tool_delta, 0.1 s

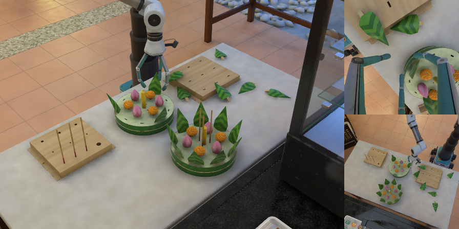R -76 997 1466, -1 100 -6, -29 -7 -95, 78, tips 0 -43 198, 40 23 200, -41 24 200. Base. Camera 1056, -1 62 78, 100 1 0

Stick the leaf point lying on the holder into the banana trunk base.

R504471450501499492479t500512472i490494478m510494480 B500500500
